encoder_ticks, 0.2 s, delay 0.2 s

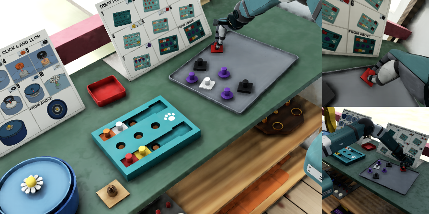R joints 10 63 70 7 27, 791 -105 856, 15 25 -96, 85 -52 0, 8, tips 16 30 125, 16 62 126, 7 44 68. Torso joints 663. Camera -222 764 1785, 63 -36 -68, -57 -82 -9
2167,2769,2839,2128,2354,8,16,30,125,16,62,126,7,44,68,663

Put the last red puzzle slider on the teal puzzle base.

2160,2717,2884,2128,2380,0,17,34,124,16,58,125,7,44,69,663
